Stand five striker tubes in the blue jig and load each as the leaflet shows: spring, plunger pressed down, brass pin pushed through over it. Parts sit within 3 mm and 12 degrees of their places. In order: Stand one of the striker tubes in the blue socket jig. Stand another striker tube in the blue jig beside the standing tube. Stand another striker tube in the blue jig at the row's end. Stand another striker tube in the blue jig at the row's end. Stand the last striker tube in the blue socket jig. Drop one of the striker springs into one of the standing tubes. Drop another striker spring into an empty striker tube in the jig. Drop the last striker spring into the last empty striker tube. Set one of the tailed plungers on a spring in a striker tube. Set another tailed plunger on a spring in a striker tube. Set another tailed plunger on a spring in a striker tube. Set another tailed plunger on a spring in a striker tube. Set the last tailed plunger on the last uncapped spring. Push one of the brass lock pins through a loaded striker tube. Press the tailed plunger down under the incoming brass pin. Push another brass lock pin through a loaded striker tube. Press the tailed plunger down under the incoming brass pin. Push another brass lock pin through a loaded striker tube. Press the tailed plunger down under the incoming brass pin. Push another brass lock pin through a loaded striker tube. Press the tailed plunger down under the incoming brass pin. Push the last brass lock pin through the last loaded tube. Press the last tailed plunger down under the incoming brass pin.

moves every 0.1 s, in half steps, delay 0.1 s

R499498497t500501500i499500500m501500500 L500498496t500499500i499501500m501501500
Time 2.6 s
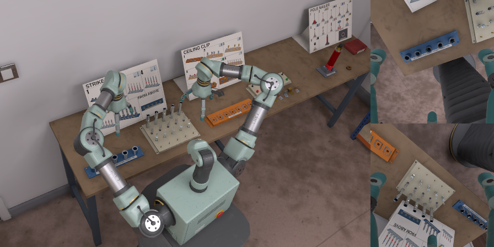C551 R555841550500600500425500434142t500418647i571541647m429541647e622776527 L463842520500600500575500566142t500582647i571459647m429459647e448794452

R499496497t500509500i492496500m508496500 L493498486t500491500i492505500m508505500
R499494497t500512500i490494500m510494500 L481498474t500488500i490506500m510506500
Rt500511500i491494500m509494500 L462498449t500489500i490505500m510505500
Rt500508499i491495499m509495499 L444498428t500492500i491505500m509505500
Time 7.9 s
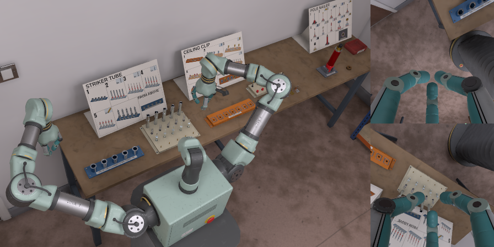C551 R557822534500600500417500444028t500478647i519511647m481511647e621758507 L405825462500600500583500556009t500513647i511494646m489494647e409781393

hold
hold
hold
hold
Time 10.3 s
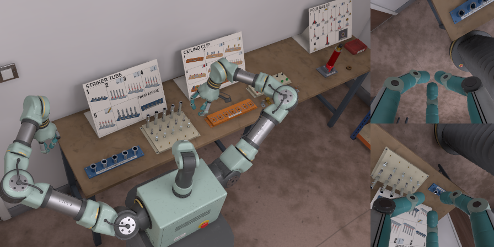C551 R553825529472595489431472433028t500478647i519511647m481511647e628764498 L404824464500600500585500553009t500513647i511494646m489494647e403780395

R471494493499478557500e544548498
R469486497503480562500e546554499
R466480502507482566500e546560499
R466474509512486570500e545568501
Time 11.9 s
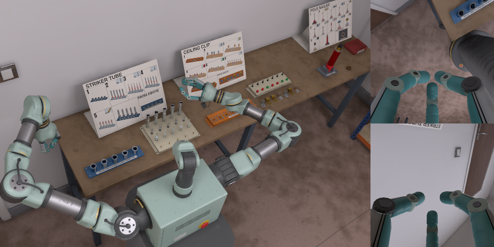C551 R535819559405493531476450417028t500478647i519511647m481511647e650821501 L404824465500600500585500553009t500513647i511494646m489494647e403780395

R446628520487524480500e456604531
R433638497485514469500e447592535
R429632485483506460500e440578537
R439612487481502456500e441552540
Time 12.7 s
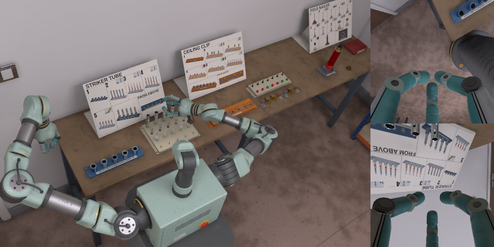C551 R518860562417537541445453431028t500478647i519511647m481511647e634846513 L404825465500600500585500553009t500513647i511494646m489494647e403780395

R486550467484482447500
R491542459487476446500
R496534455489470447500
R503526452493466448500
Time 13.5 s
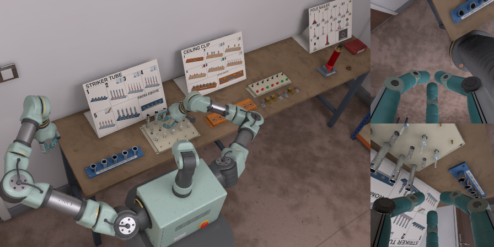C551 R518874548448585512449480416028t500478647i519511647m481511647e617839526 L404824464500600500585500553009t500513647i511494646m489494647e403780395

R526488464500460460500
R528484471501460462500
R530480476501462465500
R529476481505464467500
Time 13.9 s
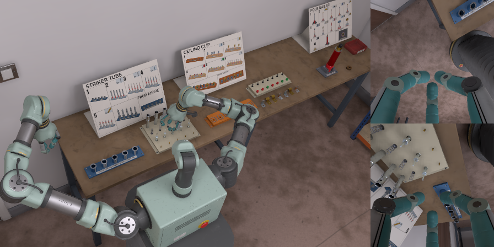C551 R523873542469595502467491406028t500478647i519511647m481511647e610832530 L404825464500600500585500553009t500513647i511494646m489494647e403780395

R527474484504466472500
R525474487503468473500
R524476492502472475500
R520476494501474479500
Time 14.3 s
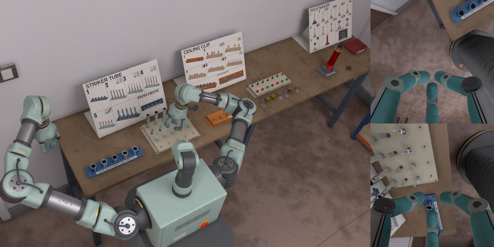C551 R528869539486599499487497401028t500478647i519511647m481511647e605826533 L404824464500600500585500553009t500513647i511494646m489494647e403780395

R518478495502478482500
R516480498503482485500
R513484499502486489500
R510486499501488491500
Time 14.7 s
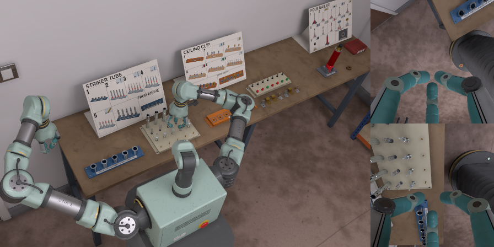C551 R531865539497600499500499400028t500478647i519511647m481511647e602820534 L404825464500600500585500553009t500513647i511494646m489494647e403780395

R507490497
hold
R502496497501498498500
hold
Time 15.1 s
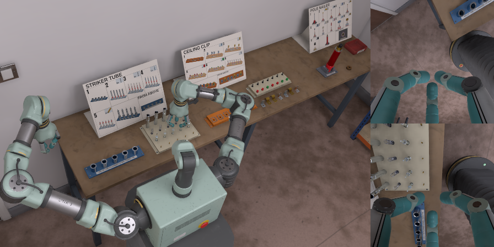C551 R532864539500600500504500400028t500478647i519511647m481511647e601818534 L404825464500600500585500553009t500513647i511494646m489494647e403780395

hold
R500498500
R489504510
R475510524
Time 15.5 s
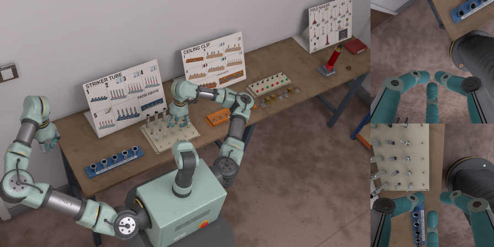C551 R532864539500600500505500400028t500478647i519511647m481511647e601818534 L404824464500600500585500553009t500513647i511494646m489494647e403780395

R450518544
R432524561
R417530573
R411532578
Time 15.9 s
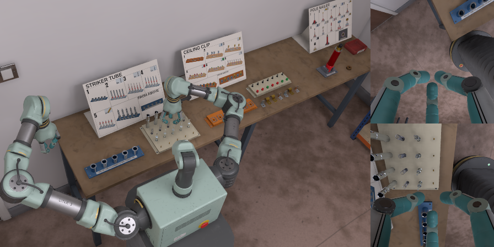C551 R523868548501600499505499400028t500478647i519511647m481511647e593821536 L404824464500600500585500553009t500513647i511494646m489494647e403780395

R408532583
R409534582
R415542576
R426550566503502502500
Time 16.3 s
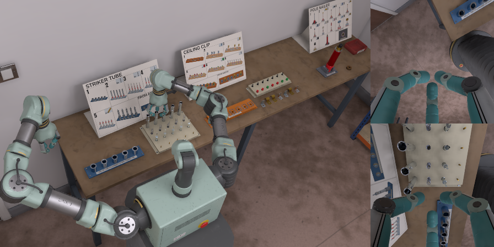C551 R506874562501600499505499400028t500478647i519511647m481511647e573826537 L404825464500600500585500553009t500513647i511494646m489494647e403780395

R448560547
R473566528
R491568511
R501564503
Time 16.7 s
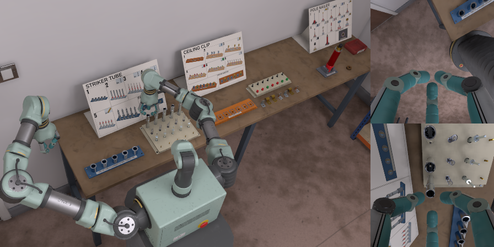C551 R497885570500600499504499400028t500478647i519511647m481511647e558832534 L403825464500600500585500553009t500513647i511494646m489494647e403780395

R501556498
R501546498
R501528498
hold
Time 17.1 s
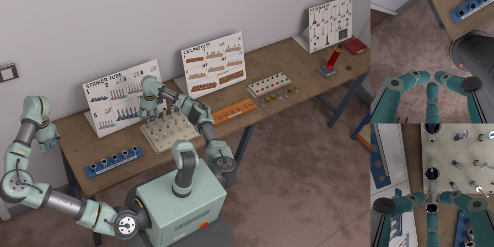C551 R497896571500600500504500400028t500478647i519511647m481511647e557839533 L404824464500600500585500553009t500513647i511494646m489494647e403780395

R504500498
R504498498
hold
hold
hold
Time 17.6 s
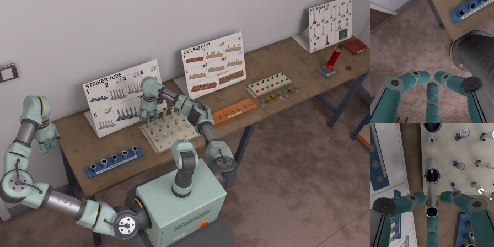C551 R497897571500600500504500400028t500478647i519511647m481511647e557840533 L404825464500600500585500553009t500513647i511494646m489494647e403780395

Rt500505500i496497500m504497500
hold
Rt500505500i495497500m505497500
Rt500505500i495498500m505498500
Rt500505500i495498500m505498500
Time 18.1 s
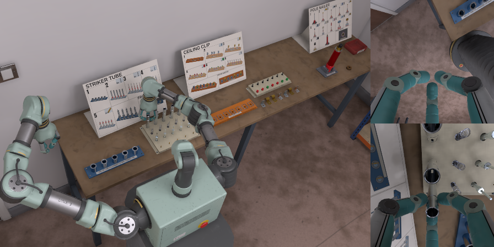C551 R497897571500600500504500400018t500484647i515508647m485508647e557840533 L404825464500600500585500553009t500513647i511494646m489494647e403780395

Rt500501500i499500500m503499500
Rt500504497i493496496m507496496
Rt500509495i487492492m513492492
Rt500513493i483490489m517490489
Rm516491490
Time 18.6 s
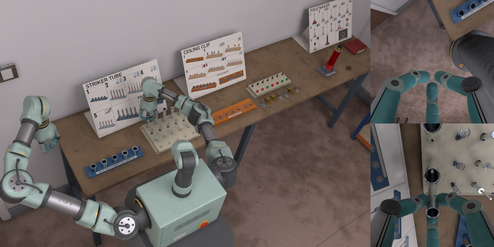C551 R497897571500600500504500400014t500486646i513507647m487507647e557840533 L404825464500600500585500553009t500513647i511494646m489494647e403780395

R504486498
R504468498
R501442498
R499416497
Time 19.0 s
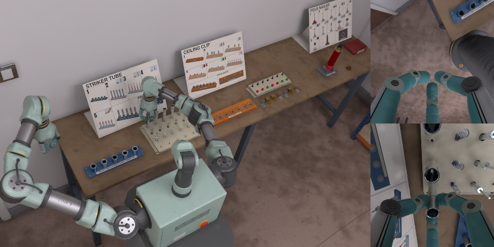C551 R497895571500600500504500400013t500486646i513507646m488507646e557839533 L404825464500600500585500553009t500513647i511494646m489494647e403780395

R487408480
R466416454
R442442427
R427470407
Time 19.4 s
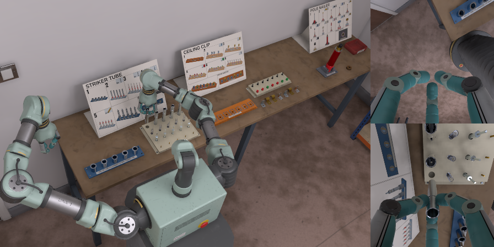C551 R494881568500600501504501400013t500486646i513507646m488507646e557831534 L404824464500600500585500553009t500513647i511494646m489494647e403780395

R419490397
R415498395
R415500395
R415502395
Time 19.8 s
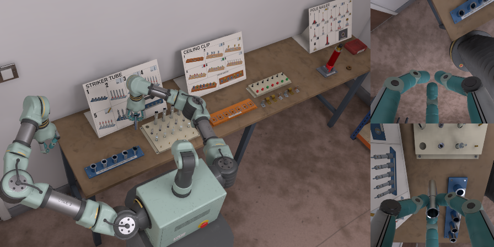C551 R480878551500600501504501400013t500486646i513507646m488507646e548828532 L403825464500600500585500553009t500513647i511494646m489494647e403780395

R415500395
R417500393497500501500i483493491
R415500395e413504451
R415500395e413508443
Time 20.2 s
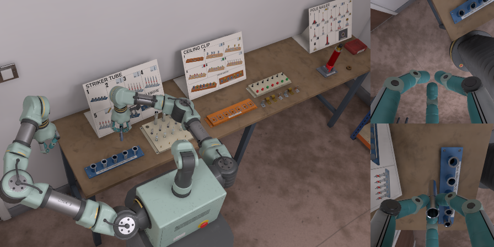C551 R464878532500600500504500400013t500486646i513507646m488507646e534827526 L403825464500600500585500553009t500513647i511494646m489494647e403780395

R415500395
R418500395
R420502398
R426504404
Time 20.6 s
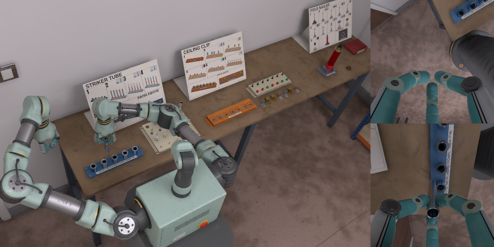C551 R449879514500600499504499400013t500486646i513507646m488507646e519828516 L403825464500600500585500553009t500513647i511494646m489494647e403780395

R442514424
R466526454
R487530480
hold
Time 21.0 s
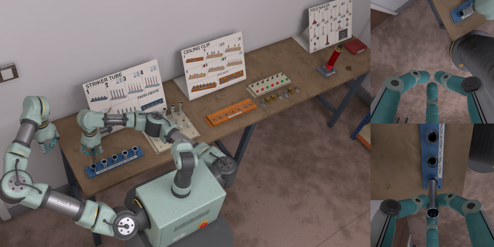C551 R437882500501600500504500400012t500486646i513507646m488507646e508828505 L403825464500600500585500553009t500513647i511494646m489494647e403780395

hold
hold
hold
hold
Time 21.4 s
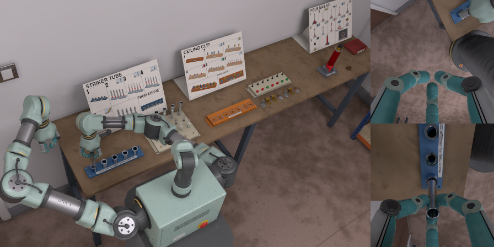C551 R437885499500600499504499400012t500486646i513507646m488507646e507830504 L404825465500600500585500553009t500513647i511494646m489494647e403780395

hold
hold
R506496502
hold
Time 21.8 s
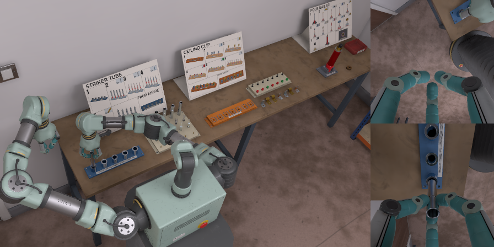C551 R437885499500600499504499400012t500486646i513507646m488507646e507830504 L403825464500600500585500553009t500513647i511494646m489494647e403780395

hold
hold
R503498499i483492490m517493490
R502500501497502501500
R502502501497504501500
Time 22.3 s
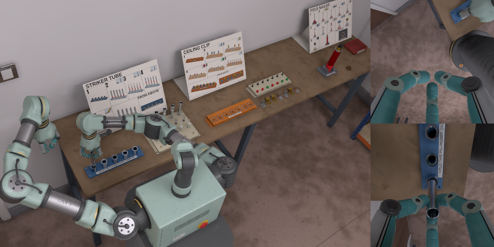C551 R437885499500600499504499400012t500486646i513507646m488507646e507830504 L404825464500600500585500553009t500513647i511494646m489494647e403780395

R503502499497506501500
R504504498
R504508498500504500500
R504516498
